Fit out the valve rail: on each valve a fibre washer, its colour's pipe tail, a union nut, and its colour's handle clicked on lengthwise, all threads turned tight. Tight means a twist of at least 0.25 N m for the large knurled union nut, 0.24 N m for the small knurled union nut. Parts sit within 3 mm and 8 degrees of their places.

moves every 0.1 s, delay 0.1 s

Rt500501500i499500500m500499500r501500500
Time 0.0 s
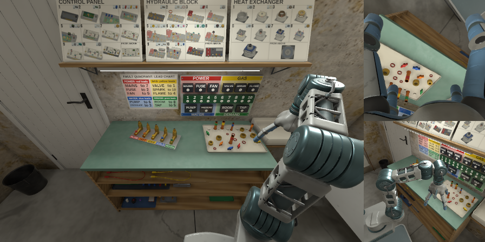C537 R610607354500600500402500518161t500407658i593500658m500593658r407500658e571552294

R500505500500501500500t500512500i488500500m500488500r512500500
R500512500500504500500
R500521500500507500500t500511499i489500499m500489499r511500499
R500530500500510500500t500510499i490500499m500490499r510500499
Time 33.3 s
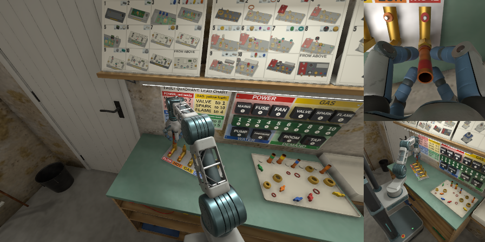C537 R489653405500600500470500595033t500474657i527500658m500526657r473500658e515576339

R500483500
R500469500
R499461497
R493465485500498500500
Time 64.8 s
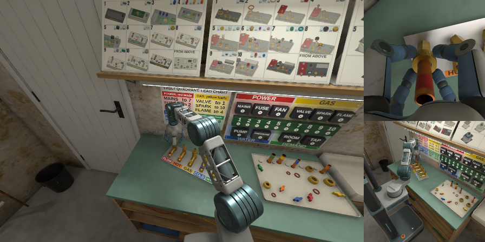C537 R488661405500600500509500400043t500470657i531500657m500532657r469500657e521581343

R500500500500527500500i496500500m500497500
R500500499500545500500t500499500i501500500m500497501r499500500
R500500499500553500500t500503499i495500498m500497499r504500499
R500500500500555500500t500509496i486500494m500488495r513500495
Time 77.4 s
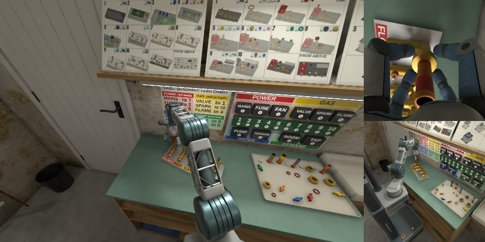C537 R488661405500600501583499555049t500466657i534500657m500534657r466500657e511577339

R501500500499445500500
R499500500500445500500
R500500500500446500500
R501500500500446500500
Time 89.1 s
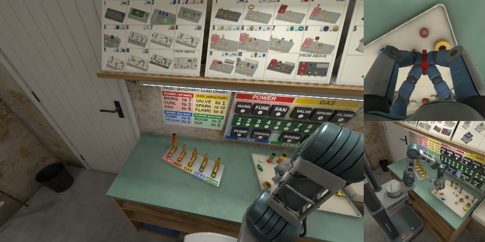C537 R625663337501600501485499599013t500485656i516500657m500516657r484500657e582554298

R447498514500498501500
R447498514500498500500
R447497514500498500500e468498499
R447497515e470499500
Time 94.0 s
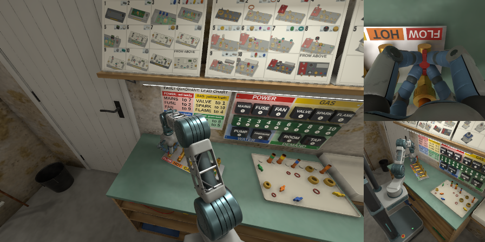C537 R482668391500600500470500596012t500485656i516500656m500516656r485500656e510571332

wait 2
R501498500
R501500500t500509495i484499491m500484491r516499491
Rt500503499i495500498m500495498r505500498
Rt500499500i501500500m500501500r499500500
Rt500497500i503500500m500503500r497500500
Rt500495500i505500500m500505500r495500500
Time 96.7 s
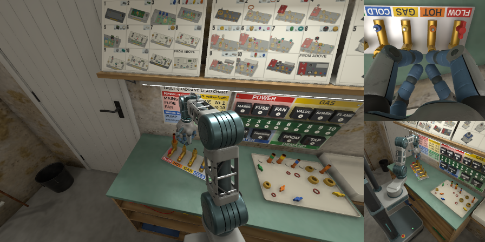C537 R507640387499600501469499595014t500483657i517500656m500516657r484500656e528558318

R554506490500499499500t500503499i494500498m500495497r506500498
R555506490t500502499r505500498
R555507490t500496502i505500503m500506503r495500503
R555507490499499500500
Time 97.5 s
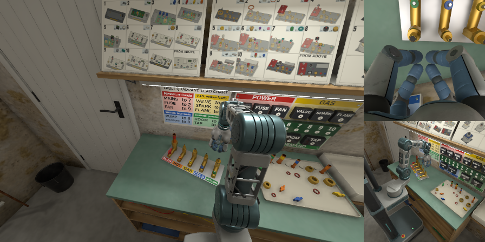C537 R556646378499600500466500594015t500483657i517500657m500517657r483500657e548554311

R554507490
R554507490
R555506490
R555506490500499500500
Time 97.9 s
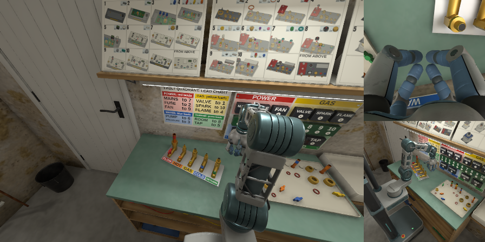C537 R579649374500600500465500594016t500482657i517500657m500517657r483500657e558555312

R555506490
R555507489
R554507490500499499500
R554507490
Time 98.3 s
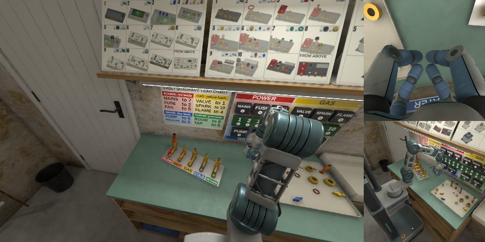C537 R603652370499600500464500593016t500482657i517500657m500517657r483500657e571556313

R554506490
R555506490
R555506490500499500500
R554507490
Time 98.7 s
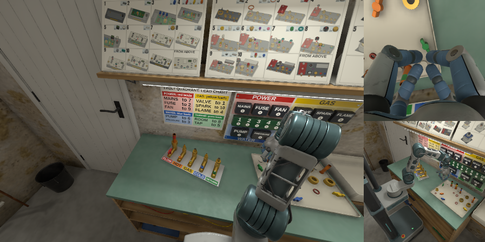C537 R626654366500600500463500593016t500482657i517500657m500517657r483500657e585560315

R554507490501499499500
R554507490
R554506490500499499500
R554507490
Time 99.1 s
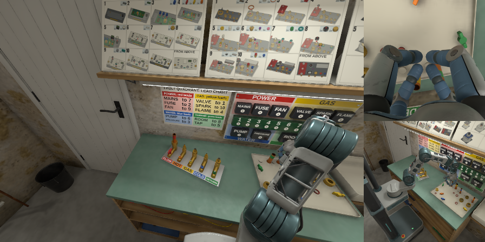C537 R646657362499600500462500592016t500482657i517500657m500517657r483500657e600566316

R550511491
R543515491
R527517495501499499500
R512517498
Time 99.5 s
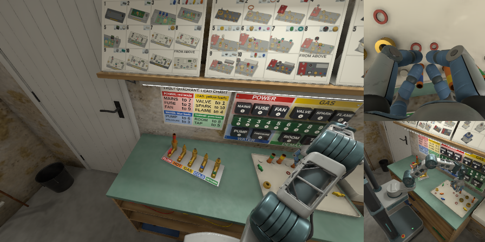C537 R670662358499600499461501592016t500482657i517500657m500517657r483500657e615576316

R503510500
R500504500
hold
hold
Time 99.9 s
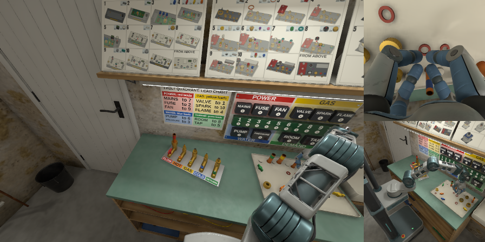C537 R673667358500600500460500592016t500482657i517500657m500517657r483500657e618579316

hold
hold
R500506501
R500513501
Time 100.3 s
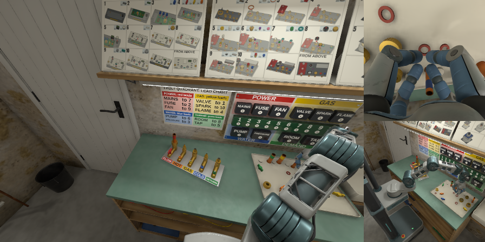C537 R673667358500600500460500592016t500482657i517500657m500517657r483500657e618579317

R500520501
R500522500
R500520500
R500514500
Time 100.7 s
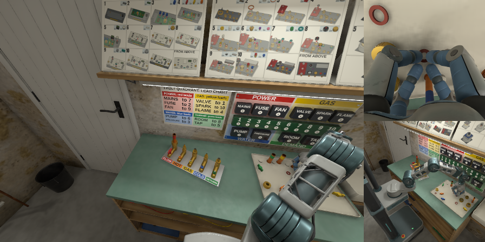C537 R673674358500600500460500592016t500482657i517500657m500517657r483500657e620582318

R500507500
hold
hold
Rt500504500i496500500m500495500r505500500
hold
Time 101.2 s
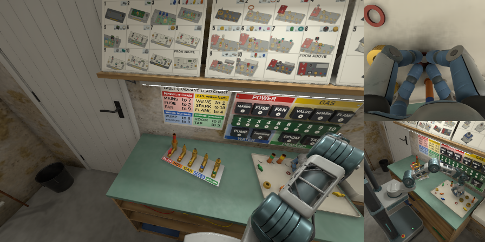C537 R673678358500600500460500592016t500482657i517500657m500517657r483500657e620583318

Rt500505500i495500500m500495500r505500500
Rt500505500i495500500m500495500r505500500
Rt500499500i500500499m500497500r501500500
Rt500506496i491500495m500491495r509500495
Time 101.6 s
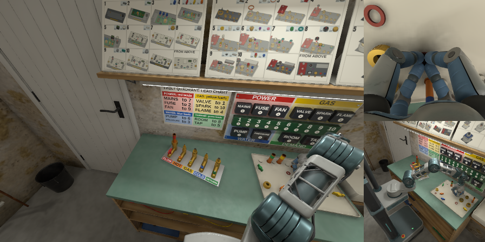C537 R674677358500600500460500592008t500486658i514500658m500513658r487500658e620583318

Rt500511493i483500490m500483490r517500490
Rt500516491i477500486m500477485r523500485
R500499500
R500495500
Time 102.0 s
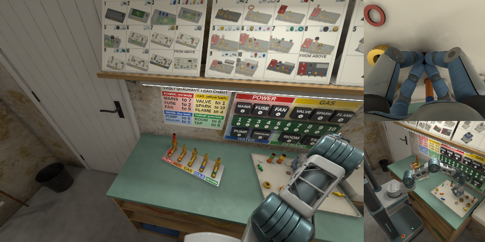C537 R673677358500600500460500592008t500486658i514500658m500513658r487500658e620583318

R500490500
R500487500
R500487500
R500488500
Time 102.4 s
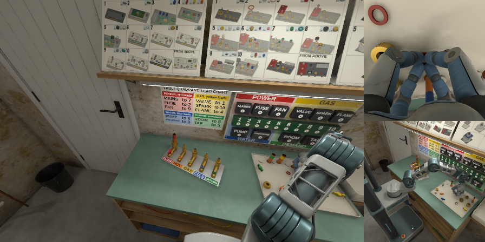C537 R673674358500600500460500592008t500486658i514500658m500513658r487500658e620582318

R500491500
R500496500
hold
hold
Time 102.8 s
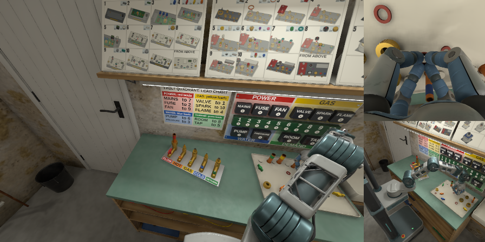C537 R673670358500600500460500592008t500486658i514500658m500513658r487500658e619580317

R500492500
R497485500
R484482503500501500500
R468484507
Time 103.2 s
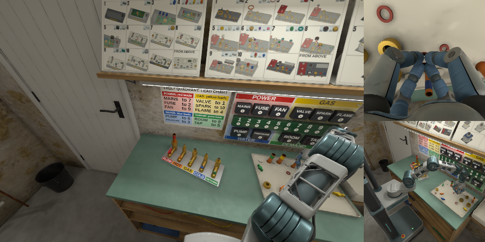C537 R672666358500600500460500592008t500486658i514500658m500513658r487500658e618579317

R456487510
R450491510500501501500
R448493510
R448494510499501501500
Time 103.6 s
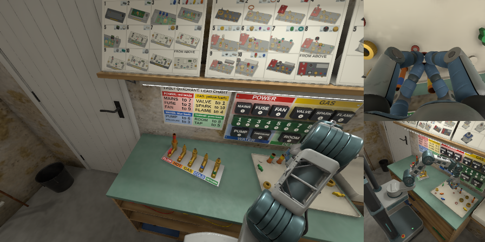C537 R654662362500600501462499592008t500486658i514500658m500513658r487500658e606570317

R448494511499501500500e462485503
R448494511
R447493511500501501500
R448493511500501501500
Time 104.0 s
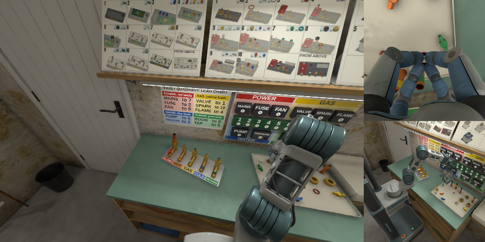C537 R632659366501600500463500593008t500486658i514500658m500513658r487500658e591563317

R448493511
R447494511499501500500
R448494510
R448494510500501501500
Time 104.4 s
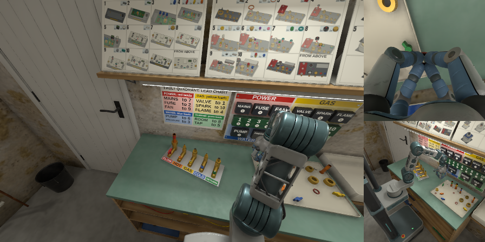C537 R609656370501600500465500594008t500486658i514500658m500513658r487500658e576558316

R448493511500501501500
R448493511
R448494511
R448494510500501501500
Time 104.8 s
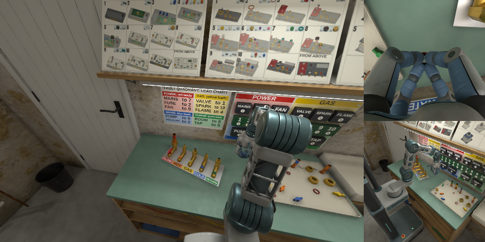C537 R587653375500600500466500594008t500486658i514500658m500513658r487500658e564556315

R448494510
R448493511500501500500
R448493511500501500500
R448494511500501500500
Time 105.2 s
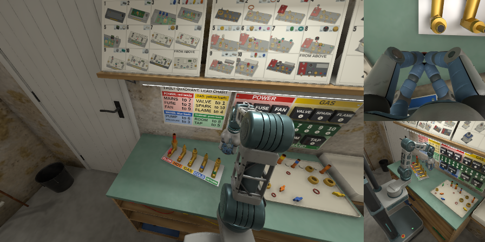C537 R565651379500600500467500594002t500489656i510500656m500510657r490500656e554555314

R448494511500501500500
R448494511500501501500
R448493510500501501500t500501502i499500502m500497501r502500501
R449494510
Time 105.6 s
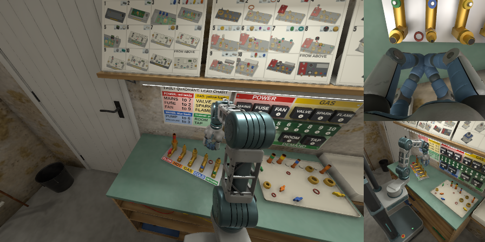C537 R546648383500600500469500595001t500490655i510500656m500509656r491500656e544556316

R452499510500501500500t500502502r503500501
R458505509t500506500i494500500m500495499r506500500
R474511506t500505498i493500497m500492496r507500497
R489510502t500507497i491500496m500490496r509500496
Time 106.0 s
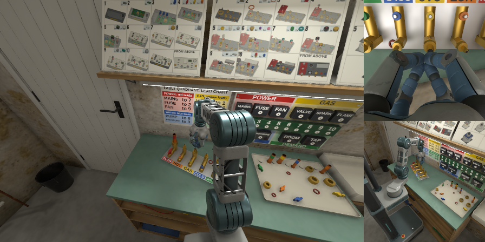C537 R524648387501600500470500595003t500489660i512500659m500511660r489500660e535558320

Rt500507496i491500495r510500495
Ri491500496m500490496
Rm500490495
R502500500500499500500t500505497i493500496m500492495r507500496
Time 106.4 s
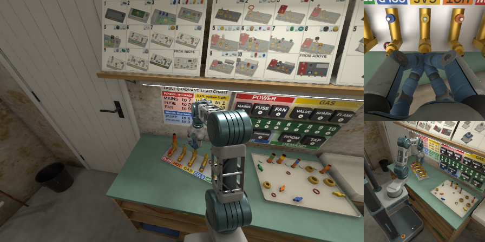C537 R522650387500600500470500595002t500490659i511500659m500510660r489500659e533558321

R505499499500496500500t500498498i500500497m500500497r500500497
R509498498500492500500t500492499i508500498m500508498r492500498
R515497498500487500500t500490499i510500499m500510499r490500499
R520497498500484500500i508500500
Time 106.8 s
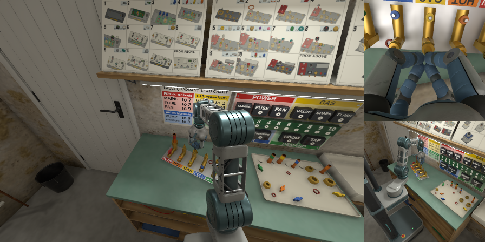C537 R525650387500600500462500593010t500485658i515500657m500514658r486500658e535558320

R521496497500482500500m500505500r495500500
R522496497500481500500t500499500i501500500r499500500
R522498497500481500500
R522500497499481500500
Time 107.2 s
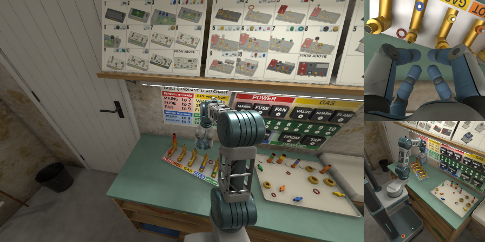C537 R534648386500600500439500579023t500479657i521500658m500521658r479500658e540557319

R522502497499481500500
R522506497500481500500
R522511497500482500500
R520520497500483500500
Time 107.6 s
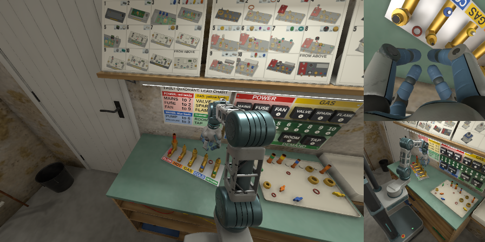C537 R543650384500600500419500559023t500479657i521500658m500521658r480500658e545556318

R518531497500485500500
R513533498500489500500
R507527499500494500500
R501516500
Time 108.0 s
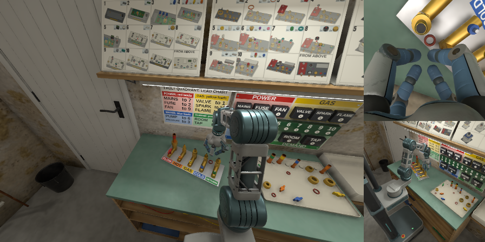C537 R550662384500600499409500542023t500479657i521500658m500521658r480500658e550558322

R500507500
hold
hold
hold
R500506500
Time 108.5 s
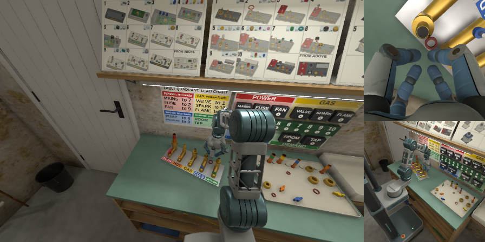C537 R550665384500600500409500542023t500479657i521500658m500521658r480500658e550559324

R500513500
R500520500
R500523500
R501520500
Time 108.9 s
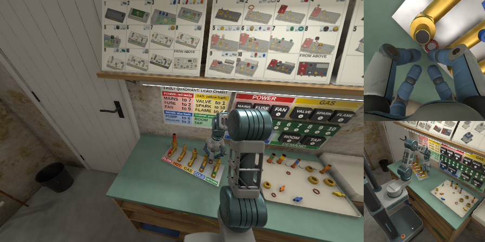C537 R550671384500600499409500542023t500479657i521500658m500521658r480500658e550561327

R501514501
R503507503
R504503506
R505500508
